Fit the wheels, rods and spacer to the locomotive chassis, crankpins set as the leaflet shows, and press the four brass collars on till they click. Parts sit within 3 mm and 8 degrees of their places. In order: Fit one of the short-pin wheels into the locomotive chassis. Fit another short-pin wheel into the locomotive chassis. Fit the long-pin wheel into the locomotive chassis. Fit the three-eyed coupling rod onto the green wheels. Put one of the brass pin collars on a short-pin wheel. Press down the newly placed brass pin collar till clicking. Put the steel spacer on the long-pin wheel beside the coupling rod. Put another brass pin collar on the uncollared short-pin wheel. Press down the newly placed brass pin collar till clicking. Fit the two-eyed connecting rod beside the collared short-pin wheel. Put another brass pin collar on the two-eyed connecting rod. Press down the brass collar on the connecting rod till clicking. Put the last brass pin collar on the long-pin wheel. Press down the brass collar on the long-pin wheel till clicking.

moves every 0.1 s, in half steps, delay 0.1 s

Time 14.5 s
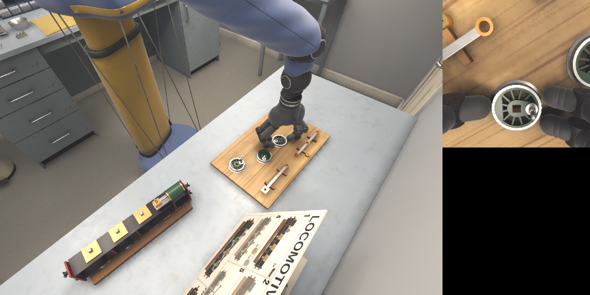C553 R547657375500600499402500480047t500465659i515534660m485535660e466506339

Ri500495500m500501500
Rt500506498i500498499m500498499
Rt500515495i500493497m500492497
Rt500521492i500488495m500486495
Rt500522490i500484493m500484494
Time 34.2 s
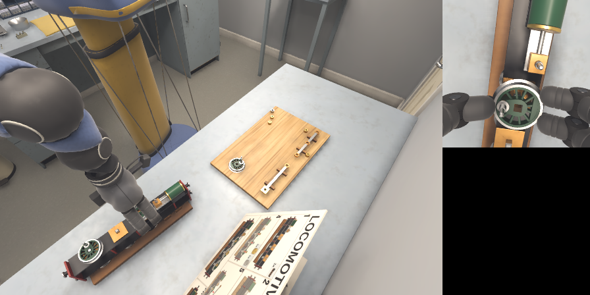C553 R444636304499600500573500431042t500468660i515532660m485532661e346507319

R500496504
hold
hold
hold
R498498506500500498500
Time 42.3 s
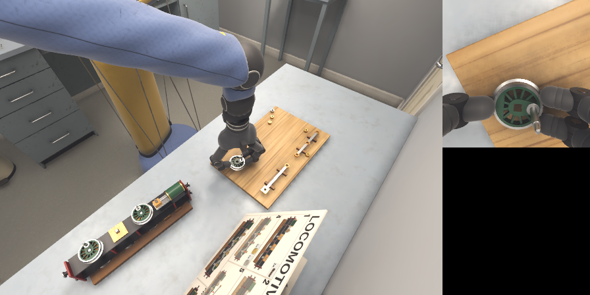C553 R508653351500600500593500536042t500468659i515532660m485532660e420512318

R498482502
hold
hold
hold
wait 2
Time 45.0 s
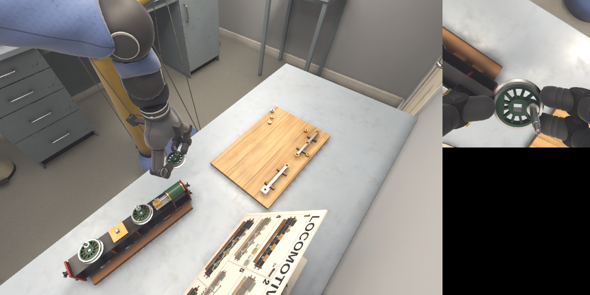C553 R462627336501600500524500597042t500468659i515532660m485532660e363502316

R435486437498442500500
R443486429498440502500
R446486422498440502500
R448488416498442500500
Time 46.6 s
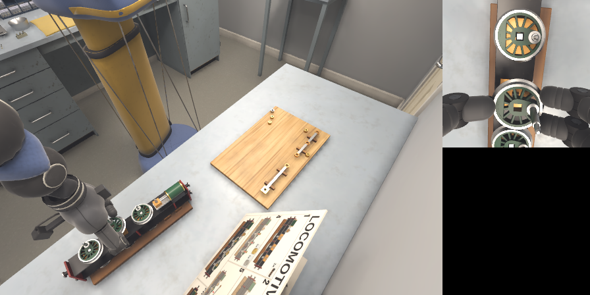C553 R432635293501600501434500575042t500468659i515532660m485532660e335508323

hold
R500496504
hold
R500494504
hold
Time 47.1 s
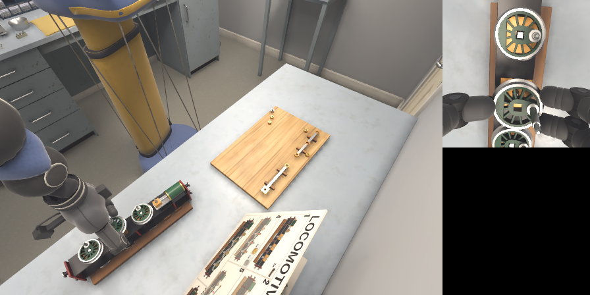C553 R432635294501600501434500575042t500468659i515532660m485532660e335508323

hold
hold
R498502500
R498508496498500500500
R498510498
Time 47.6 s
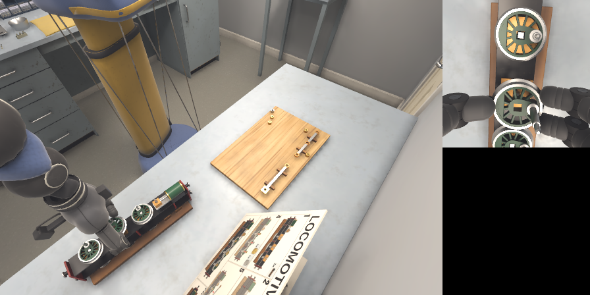C553 R432636293501600501434500575042t500468659i515532660m485532660e335508323

R498506500
R498504502
R498502504
R500504504
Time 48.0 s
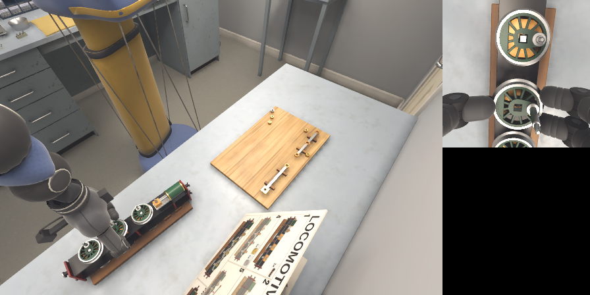C553 R432638293501600500434500575042t500468659i515532660m485532660e336508323

R500504502
R498506502
R498506502
hold
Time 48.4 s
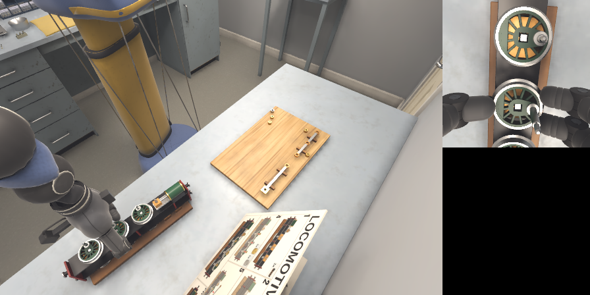C553 R432640293501600500434500575042t500468659i515532660m485532660e337508323

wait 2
R498498502t500511495i500491497m500491497
Rt500501500i500499500m500499500
Rt500498500i500501500m500502500
Rt500497500i500503501m500503501
Rt500497500i500504502m500504502
hold
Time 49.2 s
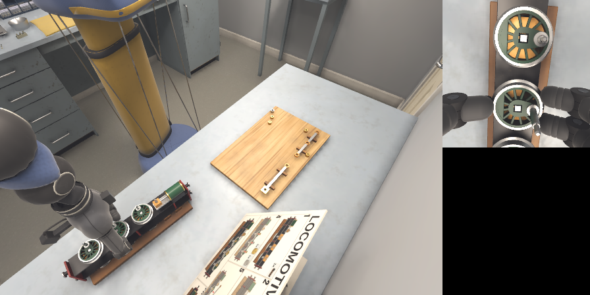C553 R432641293501600500434500575045t500466659i515533660m485534660e337508322

Rt500498501i500501500m500501500
Rt500499500
R500486504m500499499
R502470506498500500500
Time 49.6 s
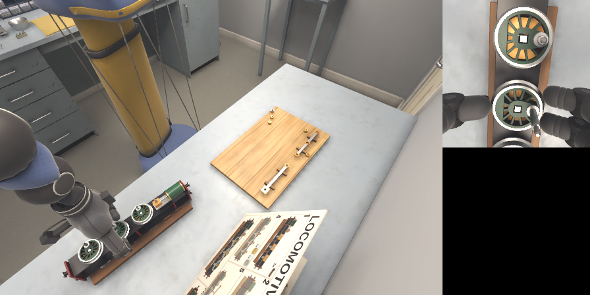C553 R432641293501600500434500575049t500463660i515535661m485536661e337508323

R504452508490500496500
R507436512480500493500
R513428517465500490500t500508499i500492499m500492499e447512525
R523426525449500486500t500512499i500488499m500488499e445518527
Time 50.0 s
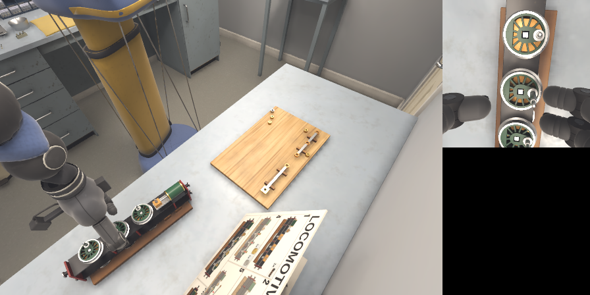C553 R433630293504599489434511574049t500464659i515535661m485535661e331508325

R539434530441500481500
R554444534439498477500t500500499i500499500m500499500
R558464531445498477500t500503498i500497498m500497498
R551480528457498478500t500500501i500496500m500496500
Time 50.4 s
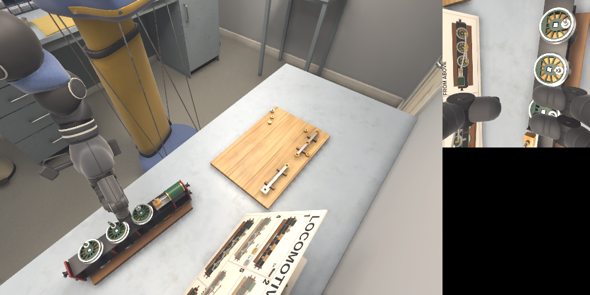C553 R443617298519585450438549561030t500473658i515526660m485525660e323510329

R545490526467498480500t500503501
R543492526469496479500t500503501i500496501m500496501
R564496533481494483500t500504500
R592498544497494484500t500503498i500497498m500497498
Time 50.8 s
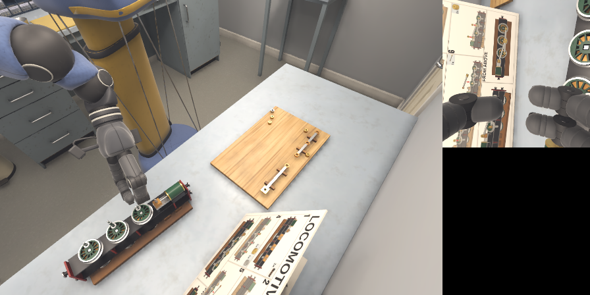C553 R454615302530567433445570546022t500476659i515521660m485520660e325510328

R617502551507492486500t500499500i500499500m500499500
R621504552510490490500t500502499i500497499m500497499
R610502549505490488500t500507497i500494498m500494498e593488472
R594500544497492482500t500501501i500501501m500501501
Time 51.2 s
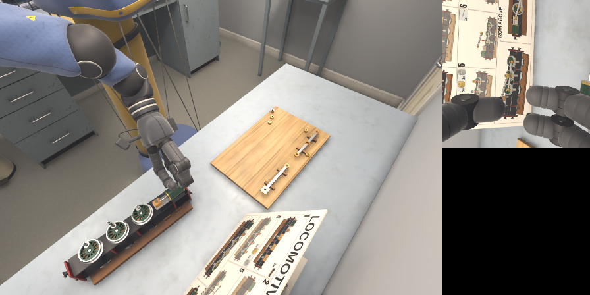C553 R478616312540567437449573545017t500479658i515518659m485518659e346508319

R586498542493492480500
R590500550497492482500t500497502
R605500557503490484500
R613502563507488486500m500501500e600498487
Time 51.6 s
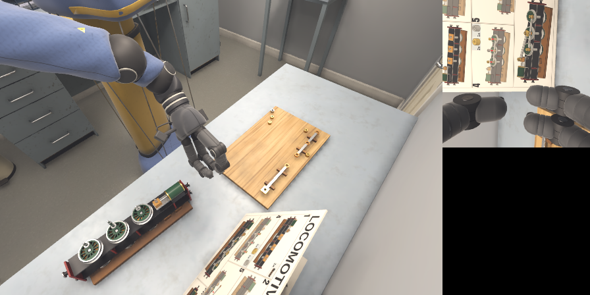C553 R498617322551560438457580542017t500479659i515519660m485519660e365507315

R611504567509488488500e600500493
R605500571509490488500e600502501
R600502575509490488500e596506501
R600500579509490488500e596510505
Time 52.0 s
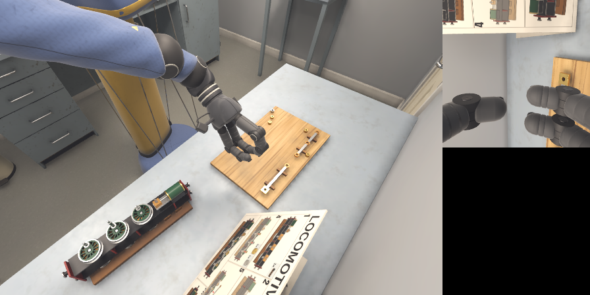C553 R522618335561558446461581544018t500479658i515519660m485520660e388507314

R600502579512490489500e597510509
R602502579514490495500
R600500575516490503500e599504519
R579504562521492515500e597482521
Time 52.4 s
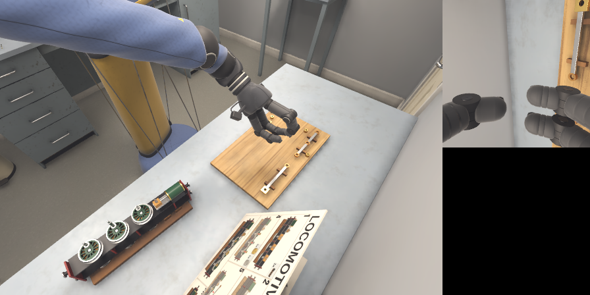C553 R544620352567559456462579549018t500479658i515519660m485520660e411509316

R556500543523496523500e589460522
R542500532523498529500e577464522
R546506532526498537500e581482528
R554522536530498549500
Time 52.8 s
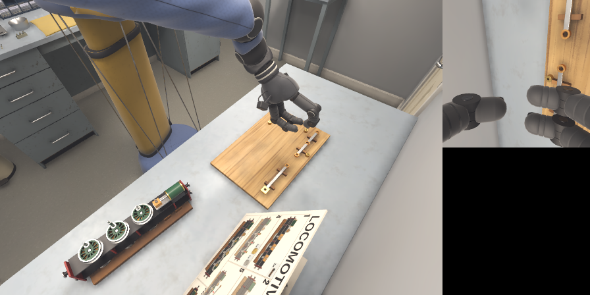C553 R557622361558576469449563559018t500479658i515519660m485520660e430504321

R558536537533500557500
R554550534531500561500
R541558526527500557500
R527560517522500547500
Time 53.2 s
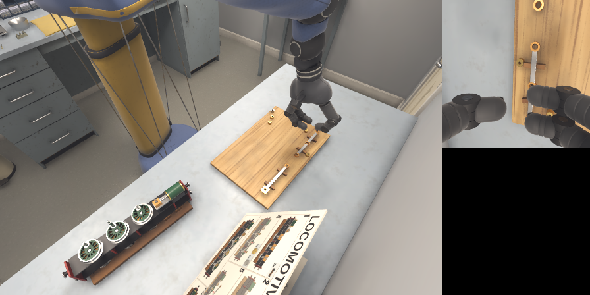C553 R568632368523597489431524568018t500479658i515519660m485520660e455503332

R515554511516500533500
R506542506509500520500
R500528504504500510500
R500510502
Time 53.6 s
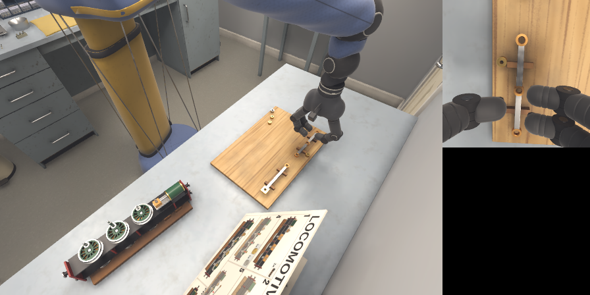C553 R570644370501600500428501570018t500479658i515519660m485520660e473510344

hold
hold
hold
hold
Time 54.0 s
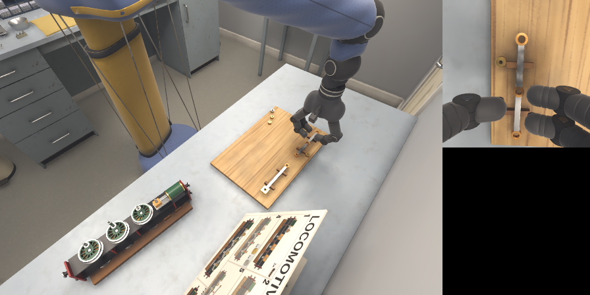C553 R570644370500600500428500570018t500479658i515519660m485520660e474511345

hold
R496498500
hold
hold
hold
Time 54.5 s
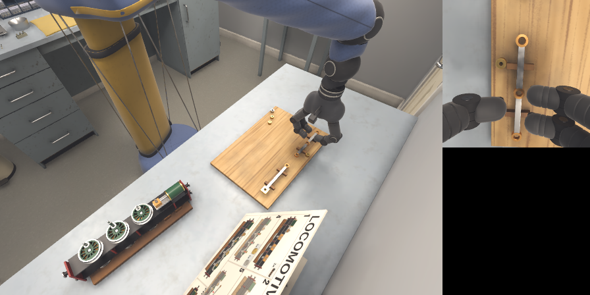C553 R570645370500600500428500570018t500479658i515519660m485520660e474511345

R498514506498498500500e515508511
R498530508500496500500
R500536506
R500532504
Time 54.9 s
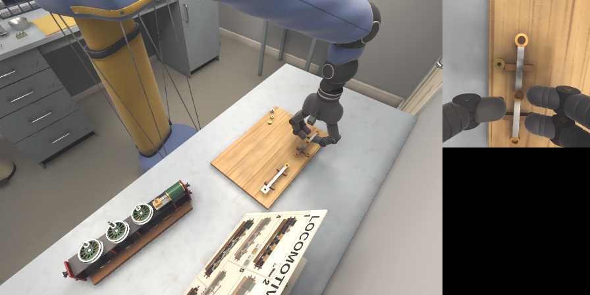C553 R570648370500600500427500569018t500479658i515519660m485520660e475512346

R500522504
R498514504
R498506504
hold
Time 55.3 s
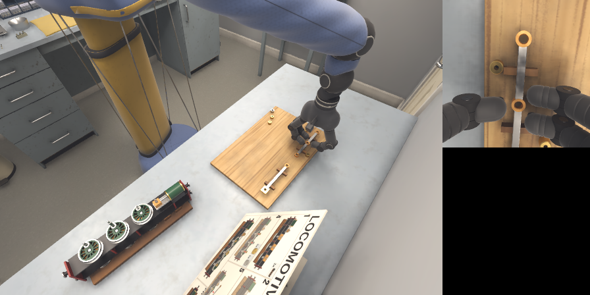C553 R570654370500600500427500568018t500479658i515519660m485520660e476516347

hold
R498496502t500505500i500495500m500496500
Rm500495500
Rt500505500i500494500m500495500
Rt500503500i500494500m500495500
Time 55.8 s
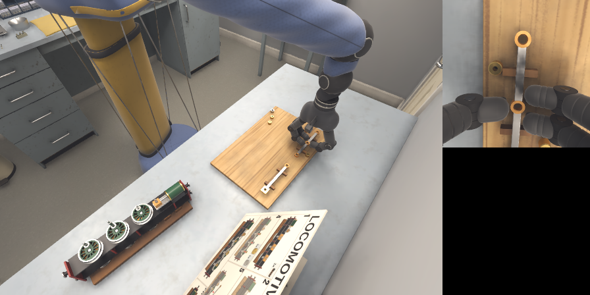C553 R570654370500600500427500568012t500482658i515516660m485517660e476516347

Rt500503500i500494500m500495500
Rt500503500i500494500m500495500
Rt500499500i500499499m500499500
Rt500502498i500497498m500498498
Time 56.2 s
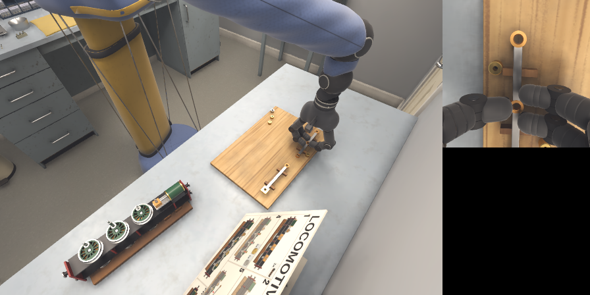C553 R570654370500600500427500568005t500485659i515511661m485512661e476516347

hold
R500492502t500505498i500497499m500497499
R498484504t500505498m500496499
R498478504t500505497i500496498m500496498
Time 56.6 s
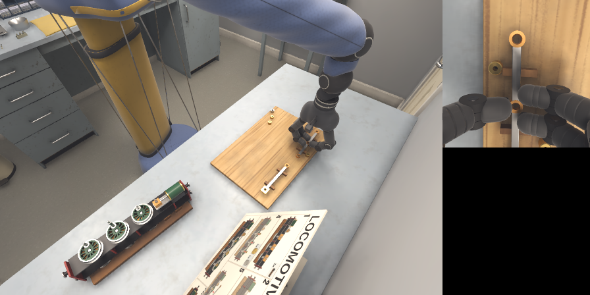C553 R570654370500600500427500568005t500484659i515511661m485512660e476516347

R498474502t500505497i500495497m500495497
R498474502
R498474504t500506496i500494496
R498482504
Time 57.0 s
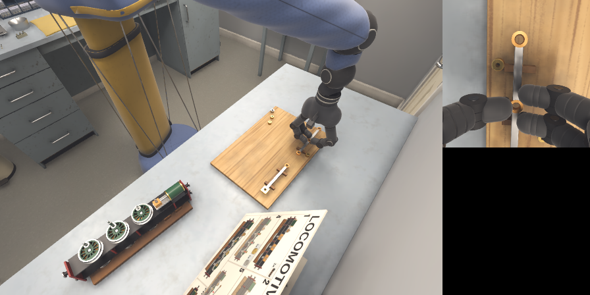C553 R570650370500600500427500568004t500485659i515511661m485512660e475513346

Rt500508496i500493497m500494497
hold
hold
R492480498t500509494i500492495m500493496
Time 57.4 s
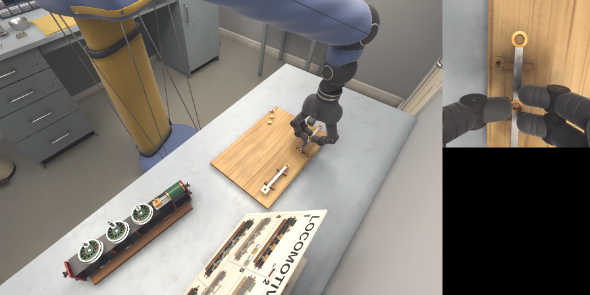C553 R570648371500600500427500568004t500485659i515511661m485512660e475512345

R484464493
R469454483
R453454478
R436454465
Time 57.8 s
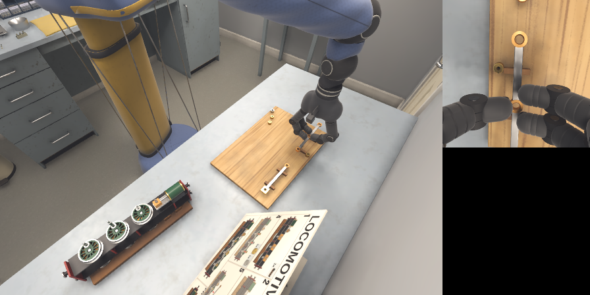C553 R567642369500600500427500568004t500485659i515511661m485512660e470509342

R424462456500502502500
R416472450
R411478448500502502500e424478456
R407484446
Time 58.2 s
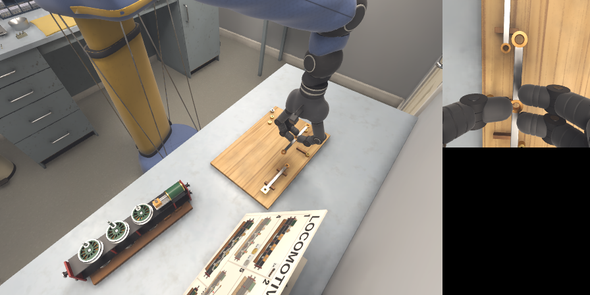C553 R552635359500600500428501569004t500485659i515511661m485512660e455504332

R407484446500502502500
R407486446500504502500
R407484446
R407486444502502502500
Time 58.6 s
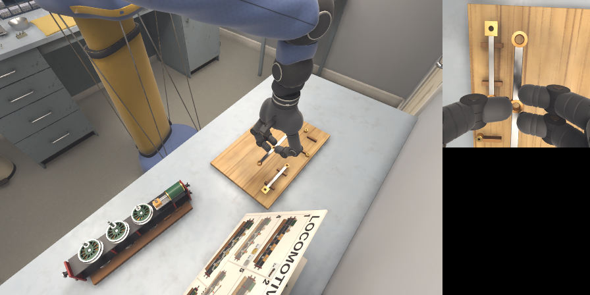C553 R532632347500600500429500570004t500485659i515511661m485512660e435501323

R409484444502504502500e407492472
R409484446e411490478
R409484448500502502500e407496480
R409484446500504502500e409498484
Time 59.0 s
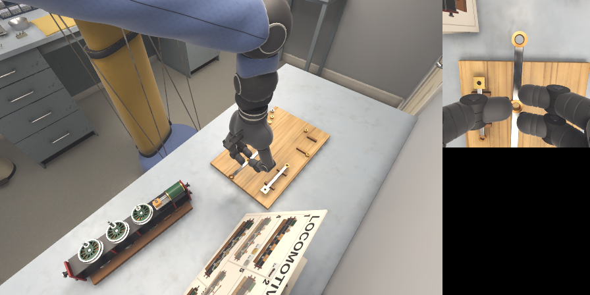C553 R512629335500600501430499572004t500485659i515511661m485512660e414499317

R407486444
R407484444500504502500
R405488446
R407484446500502502500t500510494i500491495
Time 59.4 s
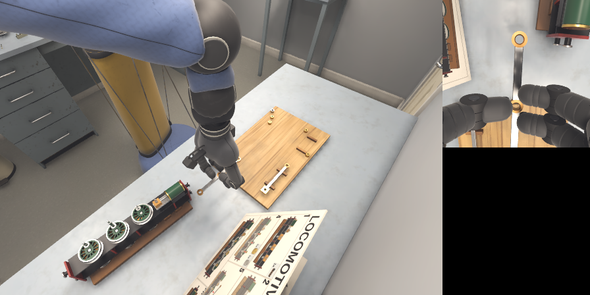C553 R493627322499600501432499574004t500485659i515511661m485512660e393499314

R409484446498504502500
R409484446
R407486446500502500500
R405486448500502502500
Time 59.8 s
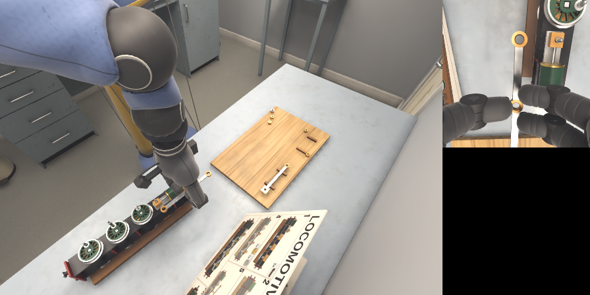C553 R473624310499600501434499575004t500485659i515511661m485512660e372500314

R406484450500504502500
R404484456
R400486465
R403488481498502500500
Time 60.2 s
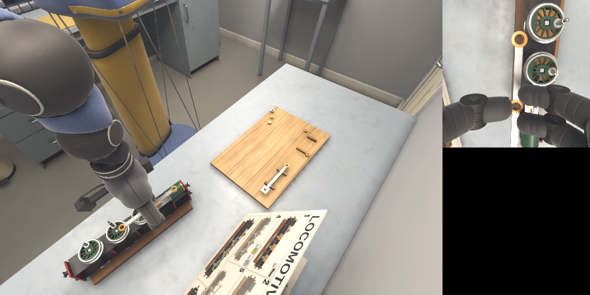C553 R453621299498600501435498576004t500485659i515511661m485512660e352503318

R408494494
R426508501500502502500e443518521
R444520501e461516518
R466526500e480512511
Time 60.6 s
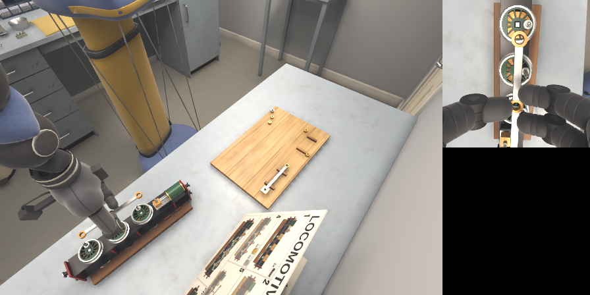C553 R434621296499600501436498577004t500485659i515511661m485512660e334507324

R482524499
R494514502
R496502504
hold
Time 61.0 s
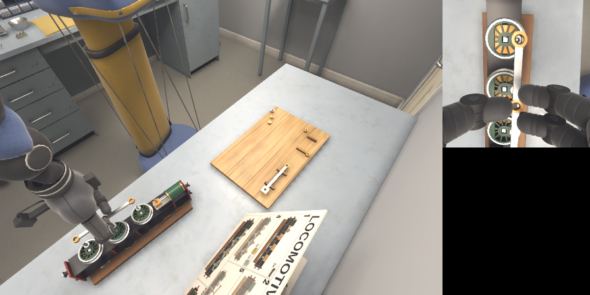C553 R429627295498600501436497577004t500485659i515511661m485512660e332508325

hold
hold
hold
hold
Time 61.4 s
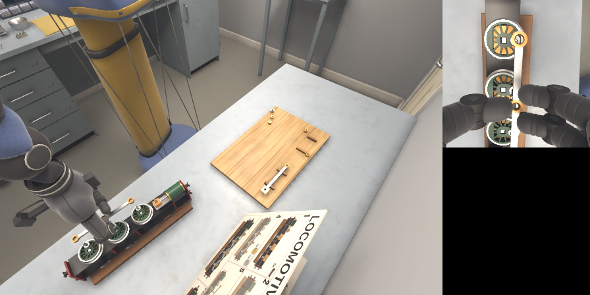C553 R428626296498600501436498577004t500485659i515511661m485512660e331508325

R502496504
hold
hold
hold
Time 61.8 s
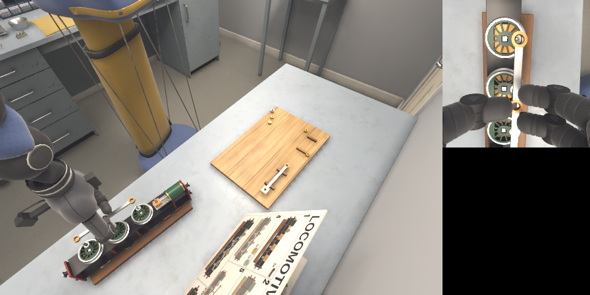C553 R429626296498600501436498577004t500485659i515511661m485512660e332508325

R498500502498498500500
R498504502496496500500
R498506502
R498504502
R498506502
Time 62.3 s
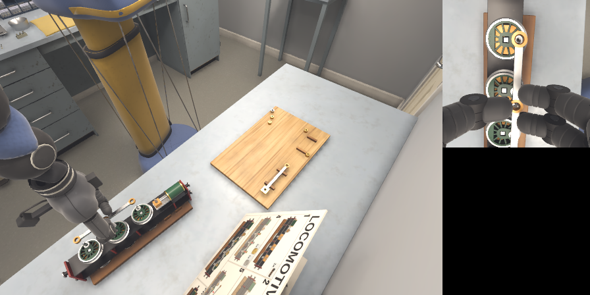C553 R429628295497600500435499576004t500485659i515511661m485512660e332508325

R498508502
R498508504
R498508504
R498508502
